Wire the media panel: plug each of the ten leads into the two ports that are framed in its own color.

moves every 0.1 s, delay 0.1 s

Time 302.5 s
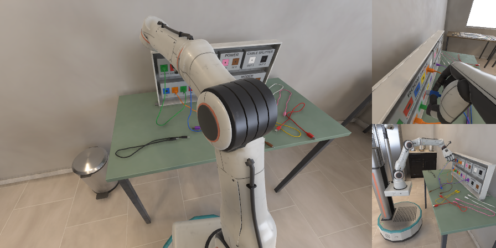C544 R497588434488586550598503518000t525551654i526581657m509564589r485562579l469560572e518542298

R498501513499503500500
R498500510
R499499507
R500498504
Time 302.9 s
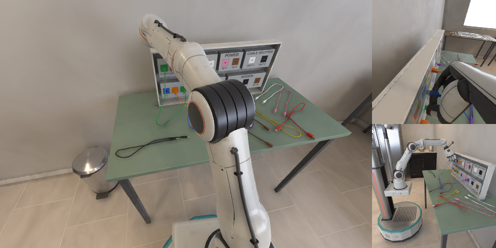C544 R496589438490587549599503515000t525551654i526581657m509564589r485562579l469560572e515546304

R500499503
hold
R501499500
hold
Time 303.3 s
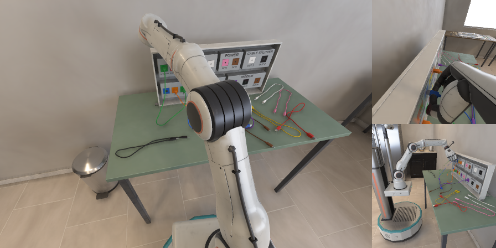C544 R495589440490586549599503515000t525551654i526581657m509564589r485562579l469560572e514547306

hold
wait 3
R500499500
R500499501
R500499502
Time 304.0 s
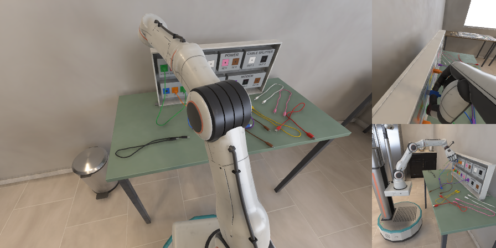C544 R495589440490586549599503515000t525551654i526581657m509564589r485562579l469560572e514547306

R500499503
R500499504
R500499503
R500499502
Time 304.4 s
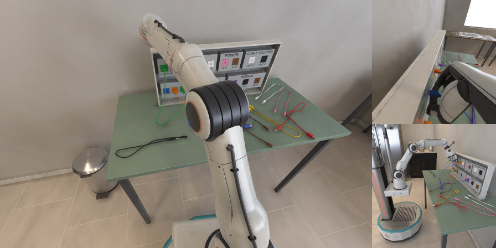C544 R495589441490586549599503515000t524551654i526581657m509564589r485562579l469560572e514548307

hold
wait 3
R501499499t506530483i507471480
R501499498t504524487i505476484
Rt502509497i502491496l500499500
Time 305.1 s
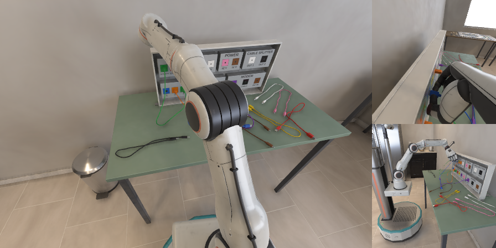C544 R495589441490586549599503515000t525551654i526581657m509564589r485562579l469560572e514548307

Rt500499500i500501500l500500501
Rl500501500
R501500499t499498500i499502500l501501500
Rt500498500i500502500l501500500
Rt500497500i500502500
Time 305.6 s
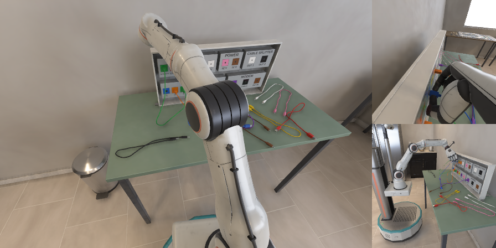C544 R495589441490586549599503515004t524548655i525583657m509564589r485562579l468560572e514548307

Ri500502499
Rt500499500i499502500m500499504r500499502l501498503
Rt500501500m500498509r501497508l500499504
R501499498i500501500m500497511r501498505l500498506
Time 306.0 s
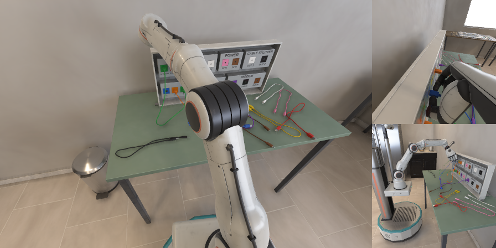C544 R495589441490586549599503515007t524546655i525586657m509563591r485561581l469559573e514548307

R502499494499497501500m500499510r501496506l501496505
R503499489498495502500m500500503r500497505l502498506
R504498487497495502500m500500503l501500504
R503498489497495502500m500500503r500500503l501501504
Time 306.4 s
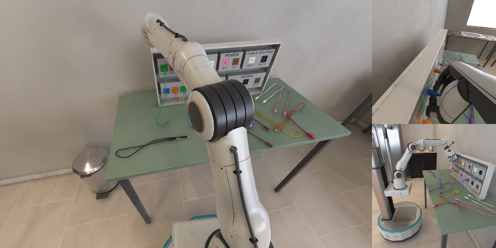C544 R495589438486587547598505520005t524547655i525586657m509561601r486556589l469556581e516545303

Rr500500503
R502499498m500501502
R501499499r500501502l500499501
Rt500503500i500497500l500499501
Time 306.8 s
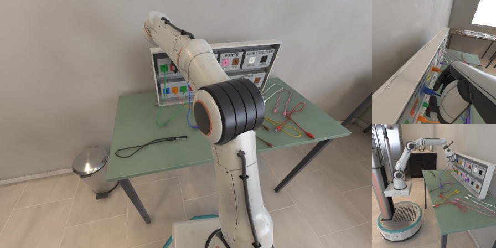C544 R496589436483588544597507523005t524547655i525586657m509561605r486556593l470556584e518544302

Rt500505500i500495500
Ri500495500
Rt500503500i501495500
Rt500503500i501495500
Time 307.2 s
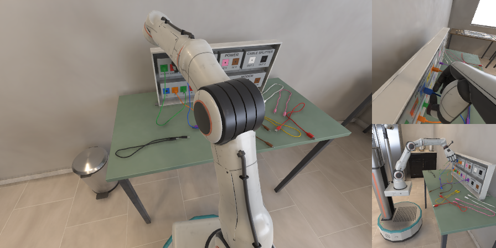C544 R496589436483588544597507523000t524552655i526582657m509562605r486557593l470555585e518544302

Rt500503500i500500499
Rt501504498i501494497
Rt502516490i503482489m500500496r499501497l501501497
Rt503519489i504479488r500500496l501501496
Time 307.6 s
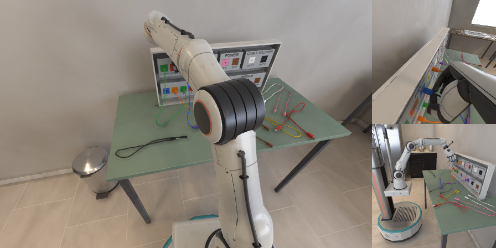C544 R496589436483588544597507523000t524553655i526581657m509562604r486557593l470556584e518543301

Rt503519490i504481489m500500495r500500496
Rt503517491i504482490m500500495r500500496l501501496
R500499502t503520488i504479487r500500496
R500499504t503524486i504476485m500500496r500501496l501501497
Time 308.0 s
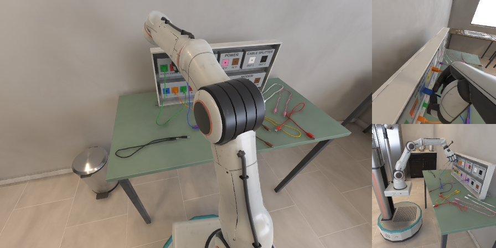C544 R496589436484588544597507523000t524552655i527581657m509562598r486557587l470557579e517544302

R499499506t504527483i504473482m500500496r500501496l500501497
R499499506t505530480i505470479m500500496r499501496l500500497
R497500505t506533478i506468476m500500496r499501496l500501497
R496499505m500501496r499501497l500501497
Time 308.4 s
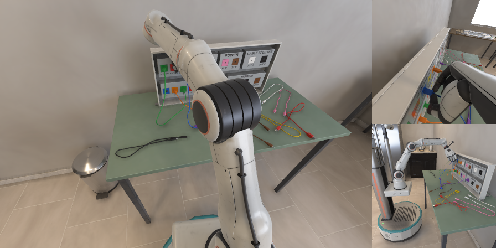C544 R495589438484588545597507522000t523553655i526581657m509562593r486558583l470558575e517545304

R498498505r500502497
R500498506m500502498l500501498
R502499507
R503501507m500501499r499502499
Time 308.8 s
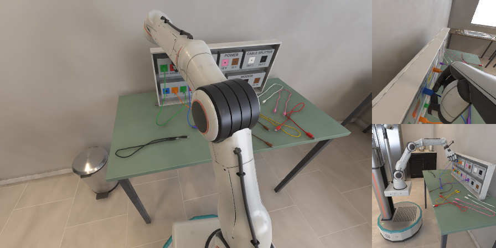C544 R496589438483588544597507522000t522553655i526581657m509564589r486560580l469560572e517545304

R500502507
R498503507
R496502506499499500500
R495501506
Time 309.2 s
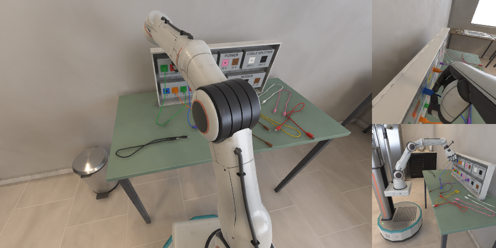C544 R495589438483588545597507522000t522553655i526581657m509564589r485561579l469560572e517545304

R497500506
R499501507
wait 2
R500500501
R501500497t506525485i506474484
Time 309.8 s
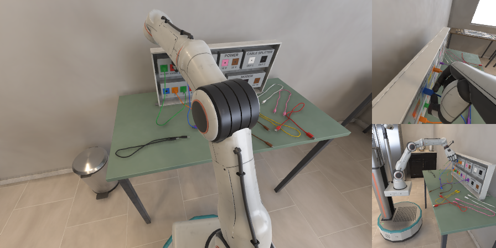C544 R495589438483588544597507522000t522553655i526581657m509564589r485561579l469560572e517545304

R502499496t502509495i502490495
Rt499500500i500501500
Rt499499500i500502500
Rt499498500i499503500
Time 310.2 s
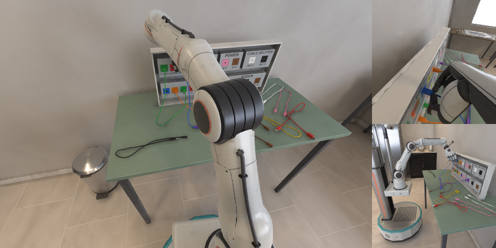C544 R496589437483588544597507523000t523553655i526581657m509564589r485561579l469560572e517544302

Rt500496500i500504500
Rt500494500i499505500m500499505r500499502l500499502
Rt501495500m500499508r500497509l501497507
Rt502497500m500499508r500498506l501498505
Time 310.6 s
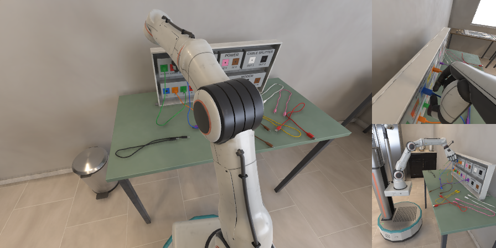C544 R496589437483588544597507523004t522549655i525585657m509564590r485561580l469560572e517544302

Rm499500509r501496506l501498507
R501498498t501499500m499499507r501497505l500500504
R502493493t500497500i500503499m500498506l500500502
R504487486m500500503r500500503l500500502
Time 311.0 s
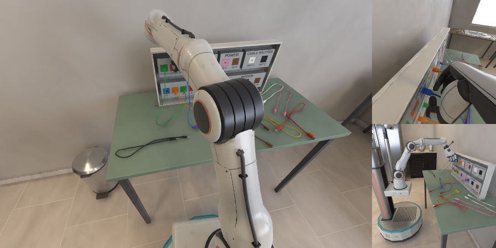C544 R496588436483588544597507523008t524546655i525588657m509562602r487556590l469557581e518543301

R507483476m500500503r499501502
R509484469
R510486463m500500501r500501502l501499502
R510489462r500501502
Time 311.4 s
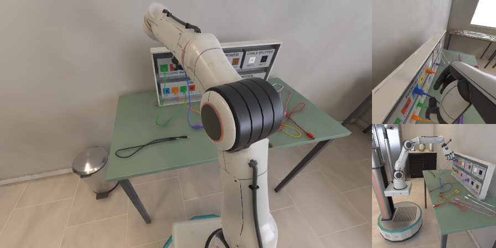C544 R499582426483588544597507523011t524543655i525591656m509561605r486556592l469557583e523537290

R509491464
R508492469
R506494474
R505495479
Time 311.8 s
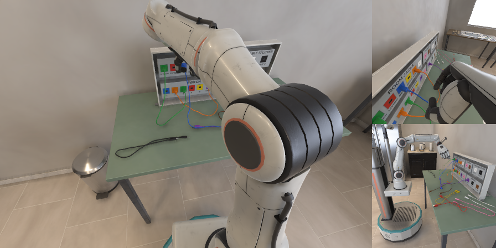C544 R502578411483588545597507523012t524543655i525591656m509561605r486557594l470556584e528533277

R504497488
hold
hold
hold
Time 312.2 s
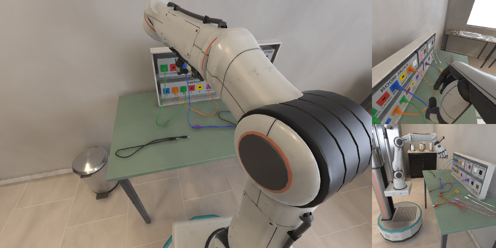C544 R503577407483588544597507523012t524543655i525591656m509561605r486557594l470556584e529533275

hold
hold
R505504497501505500500
R511510495501509499500
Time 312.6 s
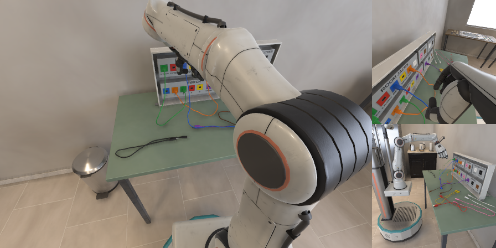C544 R504578407483588544597507522012t524543655i525591656m509561605r486557594l470556584e529533275

R515515493501513499500
R518517492501516499500
R520520491500517499500
R521521491500518499500
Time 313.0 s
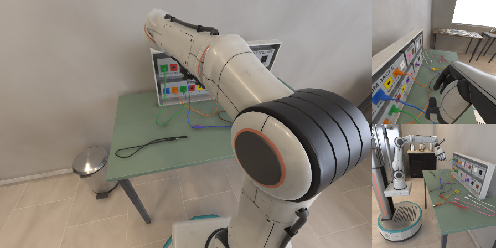C544 R512586404496587548600506498012t524543655i525591656m509561605r486557594l470556584e528533276

R521521491500518499500
R521521491501518499500
R521522492500518498500
R521521492500518498500
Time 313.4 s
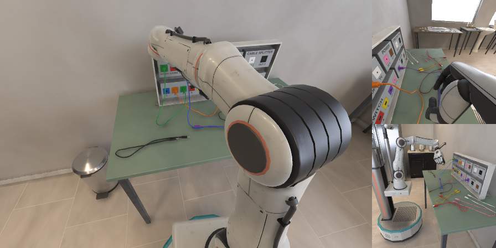C544 R521594401508587549597505475012t524543655i525591656m509562605r486557594l470556584e527534279

R521521492500519499500
R521521492500519499500
R521521492500518498500
R521520492500518498500
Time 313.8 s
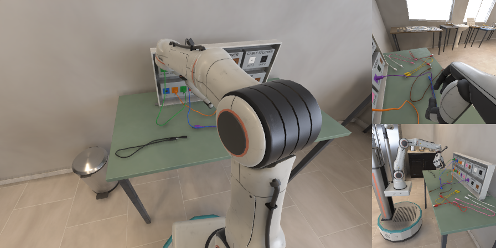C544 R530603398523586545586504449012t524543655i525591656m509562605r486557594l470556584e525536286

R521520493499518499500
R521521493499518499500
R522521492500518498500
R521520493500517498500
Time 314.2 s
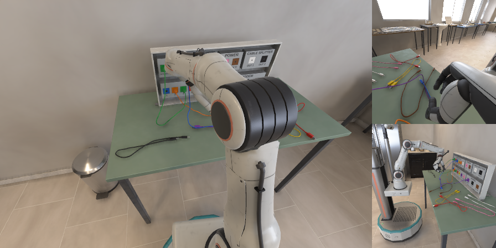C544 R542614394538585536567502426012t524543655i525591656m509562605r486557594l470556584e524540296

R519519493499516499500
R518518494499516499500
R515514495500513499500
R513511496500510499500
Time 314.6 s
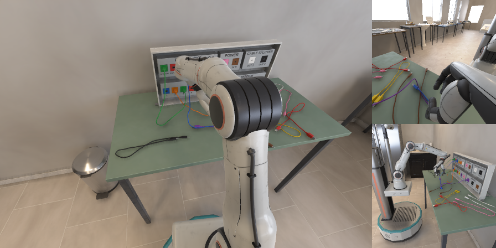C544 R550622391546585526548500412012t524543655i525591656m509562605r486557594l470556584e525544304

R511509496500508500500
R509507497500507500500
R505503497
hold
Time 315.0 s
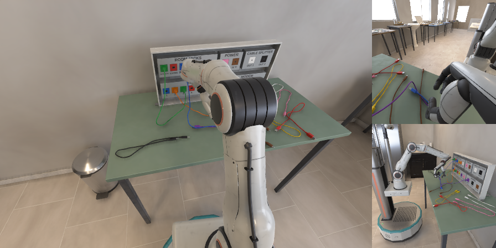C544 R553625389549585521539500408012t524543655i525591656m509562605r486557594l470556584e526545307

hold
hold
R512503498500503500500
R524506496500507500500
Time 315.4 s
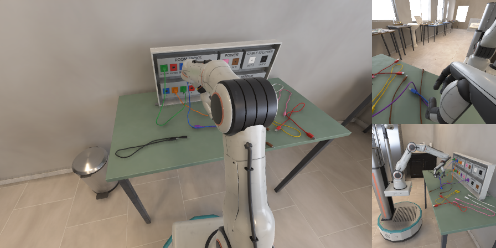C544 R555626389549585520538500407012t524543655i525591656m509562605r486557594l470556584e527545308

R533509494500509500500
R535509494500510500500
R530510501500508501500
R519509509500506500500
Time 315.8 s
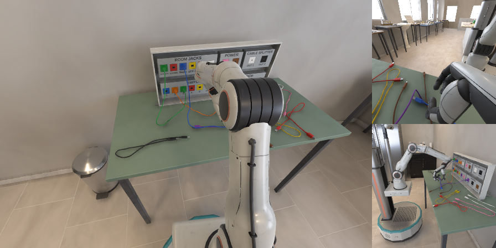C544 R569630388551585513525500403012t524543655i525591656m509562605r486557594l470556584e531548312

R507507514
R500504514
R498501508
hold
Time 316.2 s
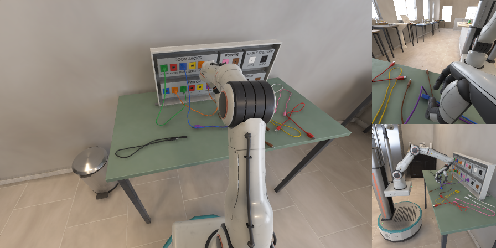C544 R571632393552585511522500402012t524543655i525591656m509562605r486557594l470556584e532552317

R500499500
hold
R499500499500500501500t500503500i500497500
R494501498503501502500t500505500i500495500
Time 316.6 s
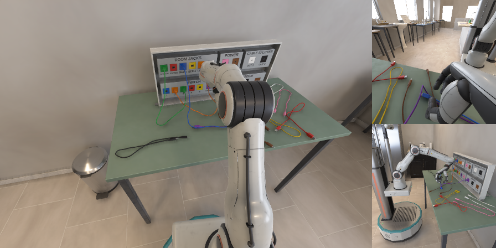C544 R570633393551585512522500403011t524544655i525590656m509562605r486557594l470556584e532552318

R489501497506502503500t501501500i500499500
R484502496507503504500t501508496i501492496m500500498r500500498l500500499
R481503496508503505500t500500499i500498500m500501500r500501500l500500501
R481505495509503505500t500506497i501493497m500500499r500500499l500500499
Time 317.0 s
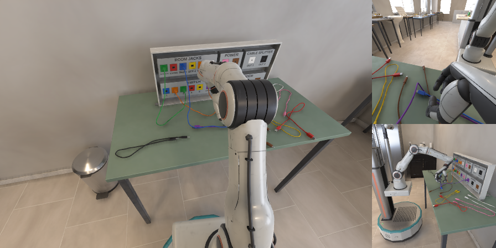C544 R563634393548586518518511402001t525550653i526584655m509562604r486557593l469556584e531549314

R483507495509503505500t502515494i503484493m500500496r500501496l501500497
R489514496508502505500t500501500i500498499m500500501r500499500l501500500
R494519497506501503500t500494504i499507504r500500502
R499519498504500502500i498510505
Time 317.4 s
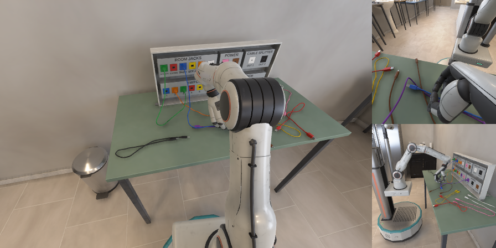C544 R558640392544586527514523404000t525553652i526580654m509562604r486557593l470556584e531546309

R500515499503499502500t499495502l500500501
R501508498
hold
R501500499
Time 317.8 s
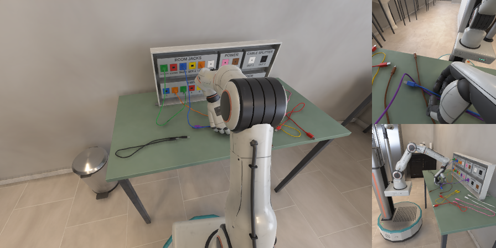C544 R558645392543585529514526404004t524548654i525585656m509562605r486557594l470556585e531546309

hold
hold
Rt500506500i500497500
Rt500507500i500496500
hold
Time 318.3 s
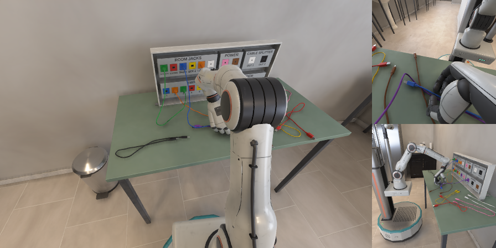C544 R558645392543586529514526404001t524551654i525584656m509562605r486557594l470556585e531546309

Rt500504500i500496500
Ri500496500
Rt500503500i500496500
Rt500503500i500495500
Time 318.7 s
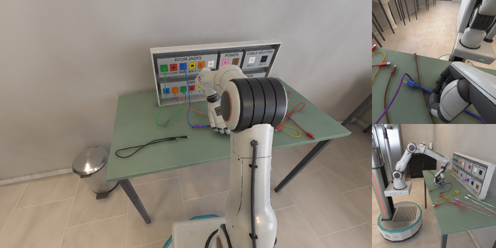C544 R558645392543586529514526404000t524556655i526580656m509562605r486557594l470556585e531546309

Rt500504500
Rt501504500i501495500
Rt500505499i501494499
Rt500501499i500498499
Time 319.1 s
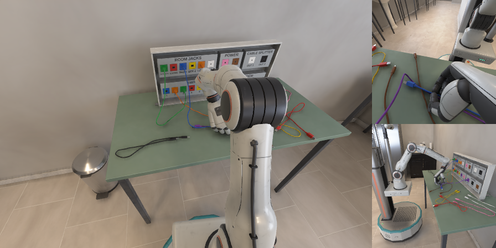C544 R558645392543586529514526404000t524558656i526577658m509562605r486557594l470556585e531546309

Rt502512493i502488493m500500499r500500498l500500499
Rt504523486i505478485m500500495r500500496l501500496
Rt505527483i506475482r500500496
Rt505527483i506475482m500500495r500500496l501501496
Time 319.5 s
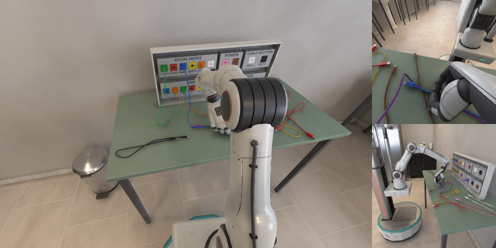C544 R558645392543586529514526404000t524558655i526576657m509562602r486557591l470556582e531546309

Rt505528483i506474482m500500495r500500496l501501496
R499498499t505528482i506474481r500500496
R497494498499500499500i506473481m500500496r500501496l500501497
R494490498497500499500t505529481i506472480m500500496r500501496l500501497
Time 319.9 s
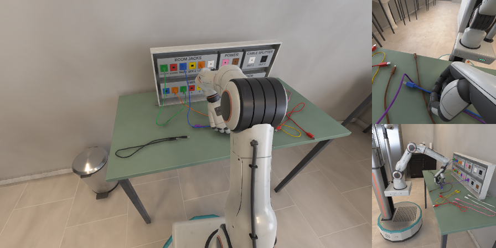C544 R558644392543586529514526404000t524559655i526576657m510562596r486557586l470557578e531546309

R493489498496501500500t505530480m500500496r499501496l500501497
R495490498497501500500t506533477i507469476m500500496r499501496l500501497
Rt506534475i507468474m500501497l500501497
R500498499m500501497r500502498l500501498
